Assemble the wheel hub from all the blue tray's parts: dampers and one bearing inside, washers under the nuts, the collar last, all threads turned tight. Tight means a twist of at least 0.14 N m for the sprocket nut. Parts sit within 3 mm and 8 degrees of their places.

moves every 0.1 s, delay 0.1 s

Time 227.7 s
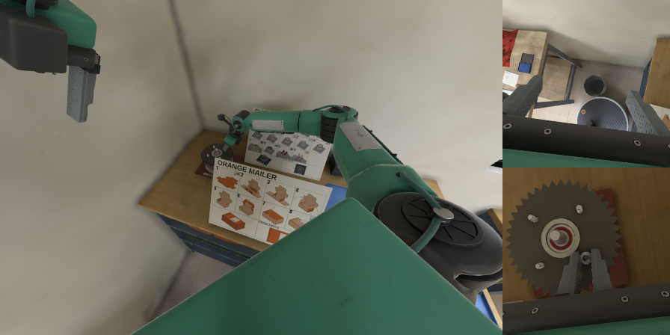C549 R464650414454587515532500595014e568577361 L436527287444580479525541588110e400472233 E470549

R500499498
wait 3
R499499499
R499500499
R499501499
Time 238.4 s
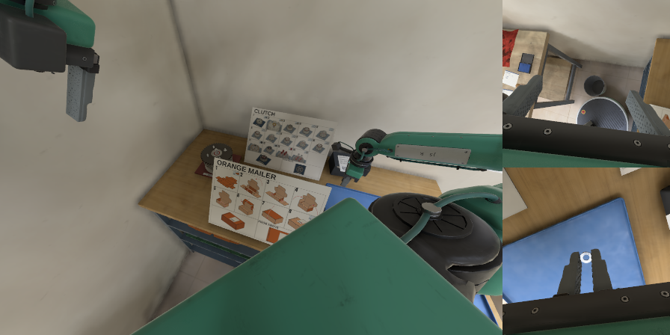C549 R588643355500600500552500585014e645549297 L435527287444580479525540588110e399473234 E470549

R436499519500504500500
R437499519500504500500
R437499520501504501500
R436499520501504501500
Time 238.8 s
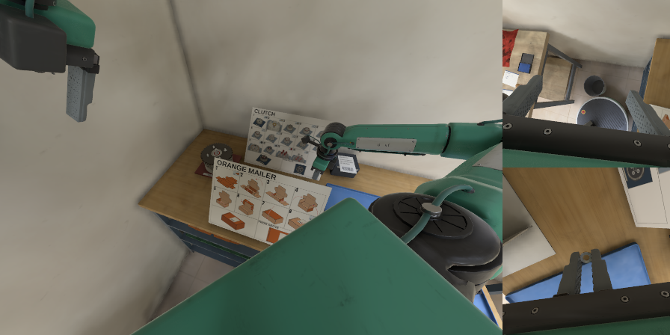C549 R561643364501600499557500582014e634560320 L435527287444580479525540588110e399472234 E470549

R437499520500504500500
R437499520500504500500e455517548
R437499520501504500500e451514545
R437498520501504500500e448513541
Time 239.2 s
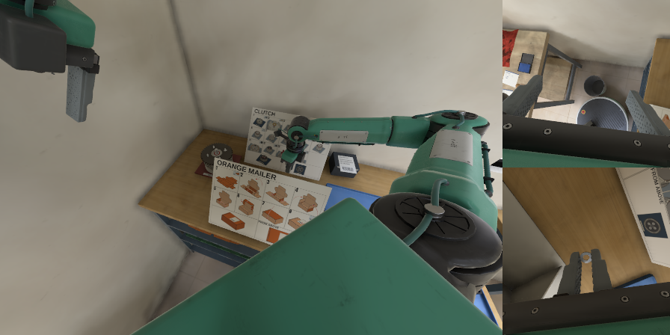C549 R537643372500600499562501579014e620567336 L435527287444580479525540588110e399472233 E470549

R437499519501504500500
R437499519501504500500
R438499519501504500500
R438499520501504501500
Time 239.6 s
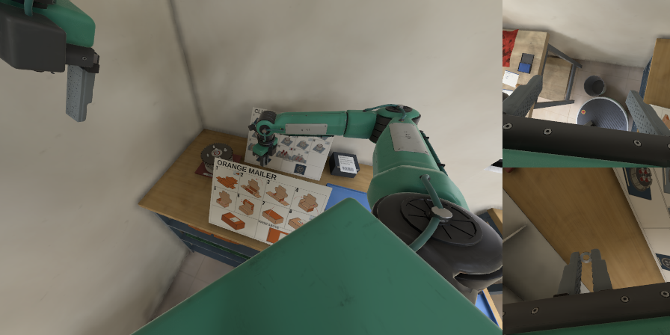C549 R510643381501600500567500575014e597572352 L435527287444580479525540588110e399472233 E470549

R437499520501504501500
R436499520501504500500
R436498520501504500500
R438498520501504500500e433502507
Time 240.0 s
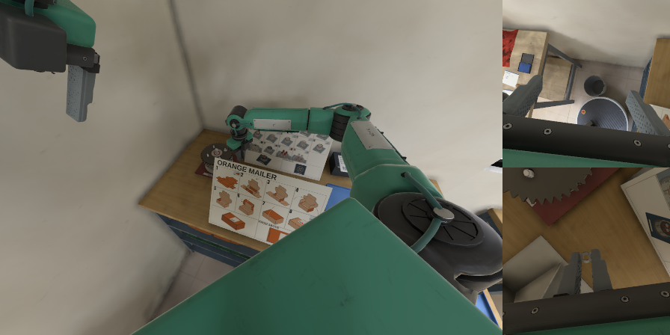C549 R483643389501600500571500570014e571576360 L435527287444580479525541588110e400472233 E470549

R438499520501503501500e430500503
R439499520501502501500
R443503518501502500500
R451508516
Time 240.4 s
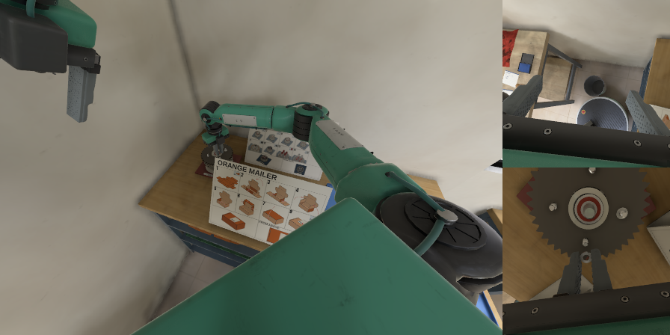C549 R456643398500600499574500567014e542576362 L436527287444580479525540588110e400472233 E470549

R471514510
R491515504
R502511501
R503503500
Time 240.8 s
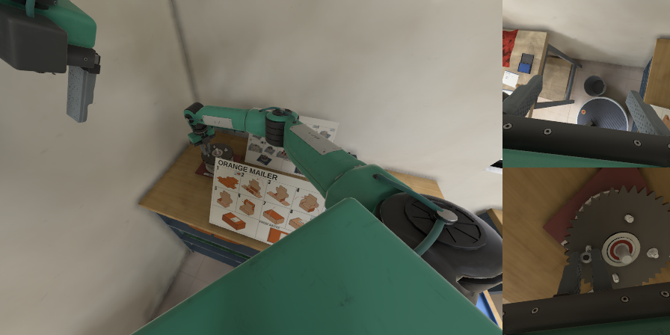C549 R443649403501600500575500566014e524579358 L436527287444580479525540588110e401472233 E470549

hold
hold
hold
hold
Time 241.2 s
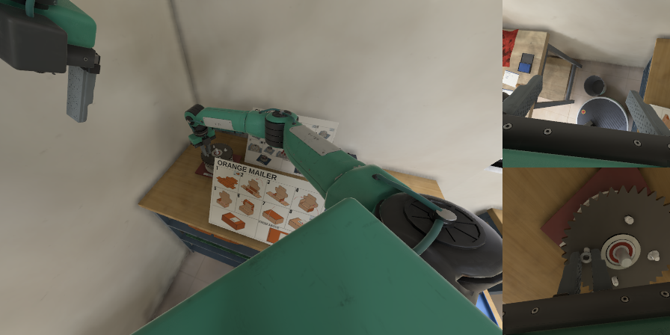C549 R442650403500600500575500566014e523579358 L436527287444580479525540588110e400472233 E470549

hold
R502498498
hold
hold
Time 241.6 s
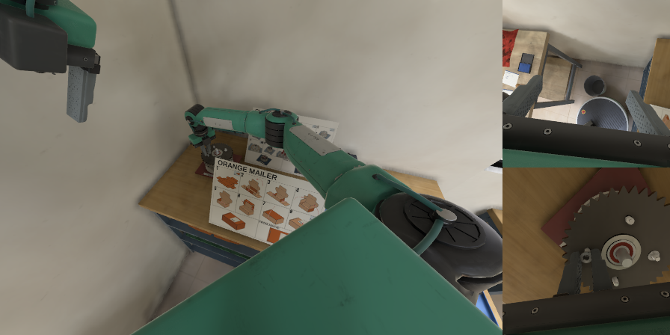C549 R443650403500600500575500566014e523579358 L436527287444580479525540588110e400472233 E470549

hold
R500501499
R500502500
R501502500
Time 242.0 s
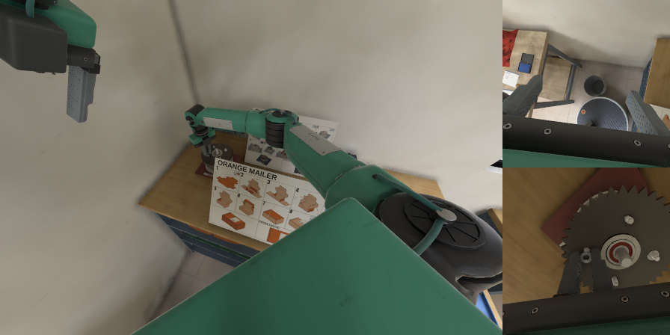C549 R443650403500600500575500566014e523579358 L436527287444580479525540588110e400472233 E470549

R501502499
R501502499
R501503499
R501505499
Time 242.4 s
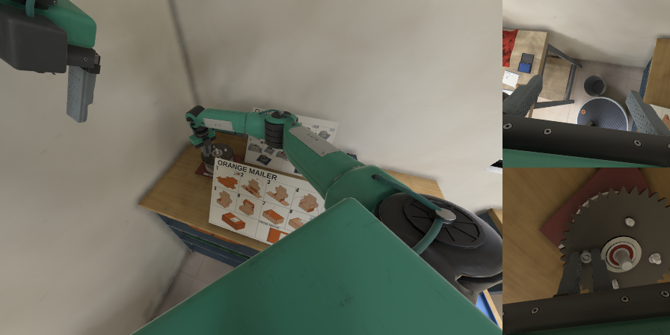C549 R443651403500600500575500566014e523580357 L436527287444580479525540588110e400472233 E470549

R500507498
R500505498
hold
hold
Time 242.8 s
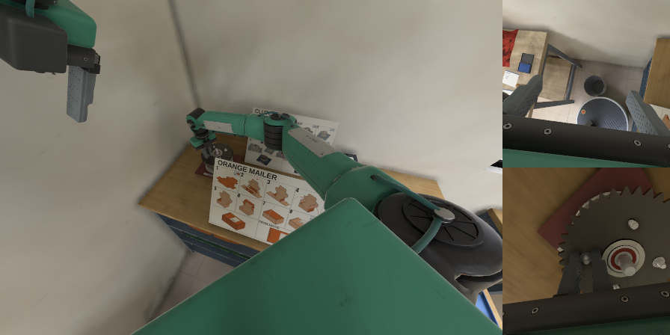C549 R443654403501600500575500566014e522581357 L436527287444580479525540588110e400472233 E470549

hold
R501499499500500500510
R501499499500500500509
hold
hold
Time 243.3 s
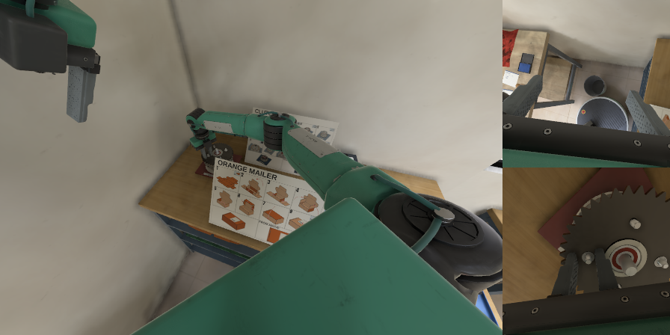C549 R443654403500600500575500566023e522581357 L436527287444580479525540588110e400472233 E470549

hold
R501498499
R501494499
R501487499
R509478498
R522473494
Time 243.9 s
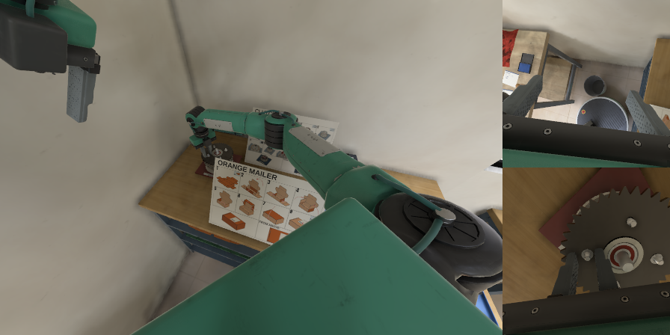C549 R444649403501600500575500566023e525579358 L436527287444580479525540588110e400472233 E470549

R539476490
R554485486500499501500
R563493484
R566495484499498500500
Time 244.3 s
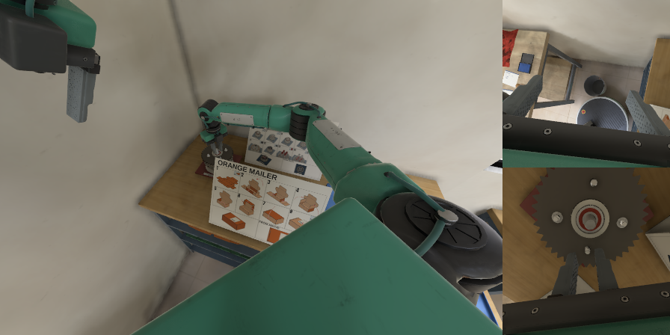C549 R464642398499600501574500567023e551576362 L436527287444580479525540588110e400472233 E470549

R565496483499497499500
R564496483499497499500
R563495483
R564495484499498500500
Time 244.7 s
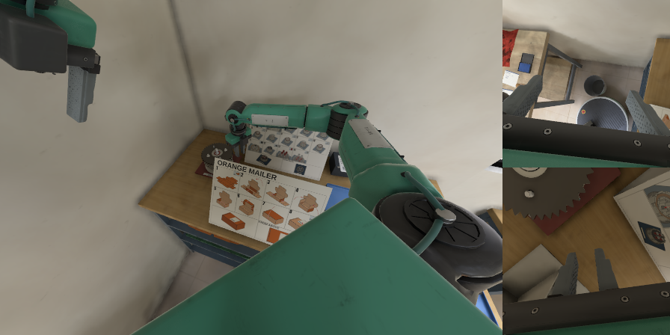C549 R492640392500600501572500569023e579574359 L436527287444580479525541588110e400472233 E470549

R564495483499497500500
R565495483499497499500
R565495484499497499500
R564495484500497500500
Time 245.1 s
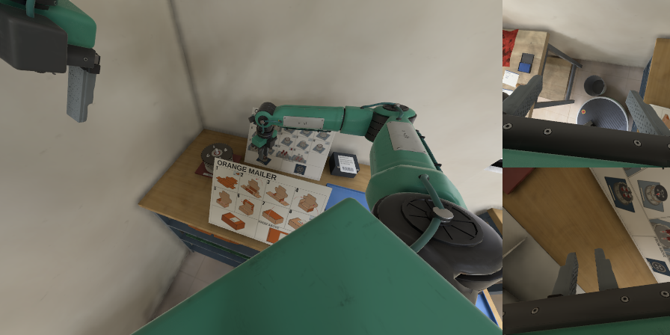C549 R519639386500600500569500572023e604570348 L435527287444580479525541588110e399472233 E470549

R563494483500497500500
R563494483
R564494484499498500500
R563495484499497500500
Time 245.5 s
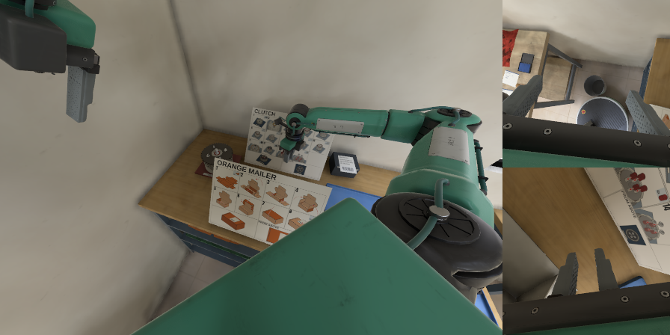C549 R547637380499600500566500575023e625564331 L435527287444580479525541588110e399472233 E470549

R563495484500497499500
R564494484500498499500
R563494483500498500500
R563495483500497500500e525485453
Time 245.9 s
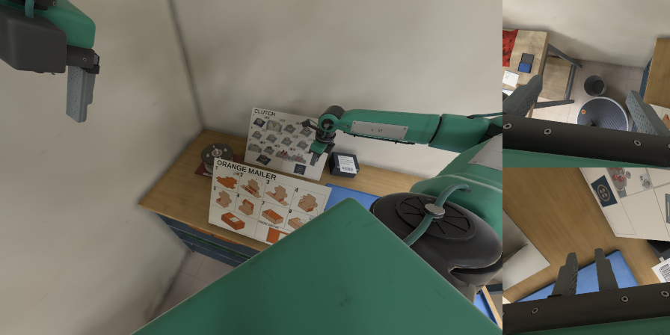C549 R574635374500600500563500577023e639555311 L435527287444580479525541588110e399472233 E470549

R563496481
R562496480500498500500
R562497476499497499500
R560498474500497499500
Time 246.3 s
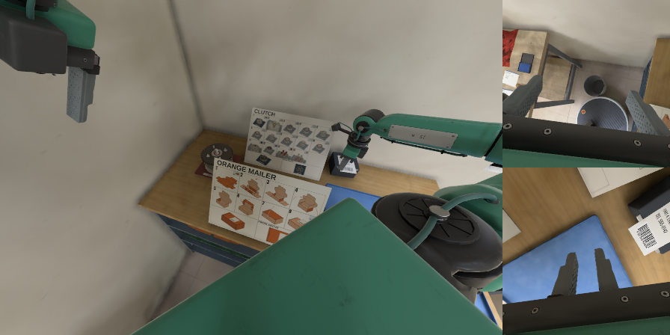C549 R601634366500600500560500580023e647549290 L435527287444580479525541588110e399473234 E470549

R560499472500498500500e508488454
R558500470500498500500
R557501468500497500500
R556502465500497499500e501491459
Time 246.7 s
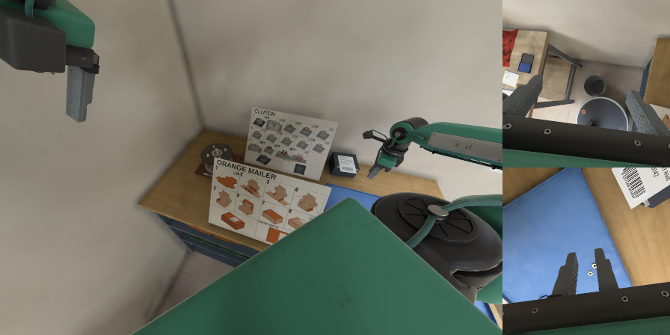C549 R623634355500600500558500582023e649544275 L435527287444580479525541588110e399473234 E470549

R554503463500498499500
R551505461500498500500
R551506458500497500500e497497464
R549507456500497500500e496500464
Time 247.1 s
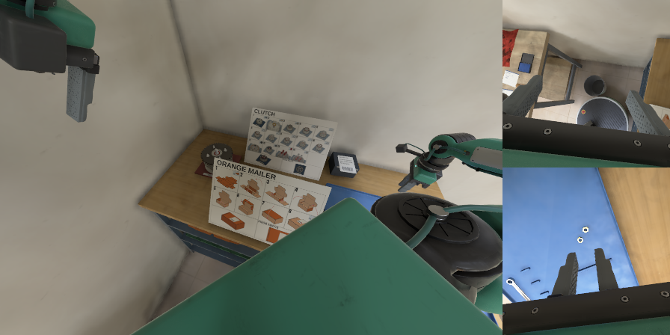C549 R649637338500600500554500584023e648540254 L435527287444580479525540588110e399473234 E470549

R548508454e495502467
R547508454500498499500e494502469
R546511455500497499500e495506474
R545517456499497500500e496511478
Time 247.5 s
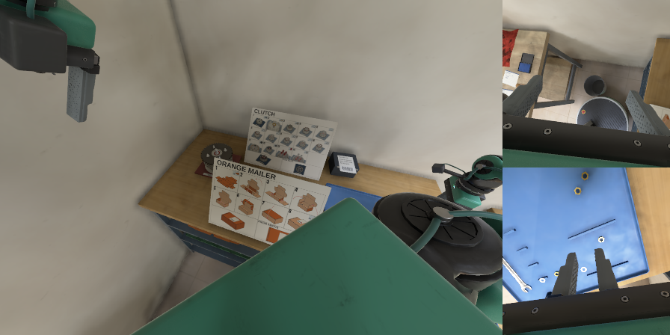C549 R667640321500600500551500586023e647541243 L435527288444580479525541588110e398473234 E470549

R541527460499498500500e499519487
R535539466500498500500e501527493
R525547474e503530501
R515551483500499499500e504532507
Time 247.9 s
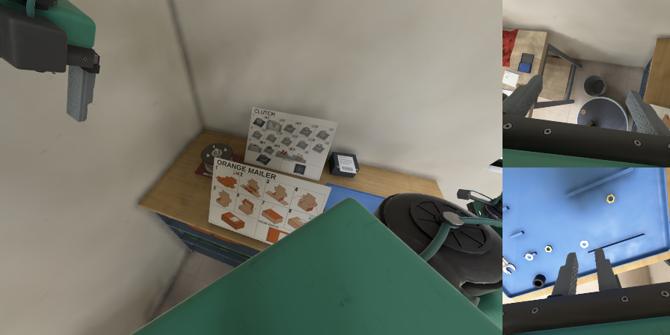C549 R684654306499600500548500587023e646548236 L435527288444580479525540588110e399473234 E470549

R507544492e503529509 Le501500502
R502530497
R500516498
hold
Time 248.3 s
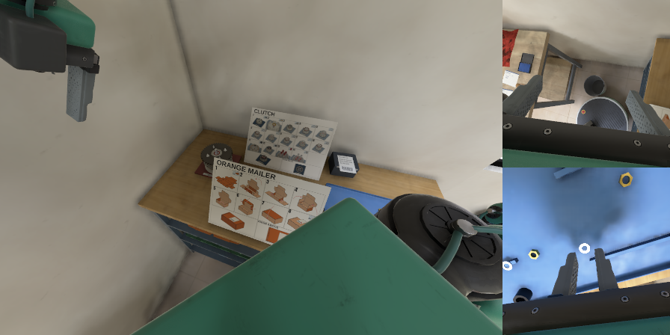C549 R687671303500600500548500588023e647560238 L435527288444580479525540588110e398473234 E470549

R499500499
hold
hold
hold
hold
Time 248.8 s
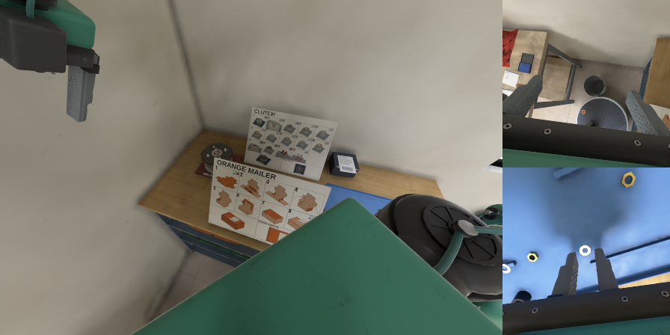C549 R687672303500600500548500588023e647561239 L435527288444580479525541588110e398473234 E470549

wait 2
R499502499
R499506499
R499509498
R499510498
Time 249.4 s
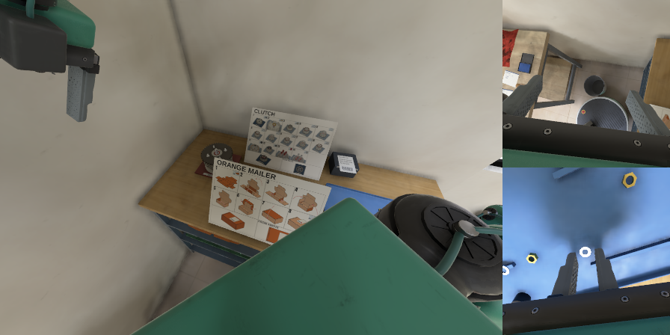C549 R687674303500600500548500588023e647562240 L435527288444580479525540588110e398473234 E470549

R499509498
R499505499
R499502499
hold
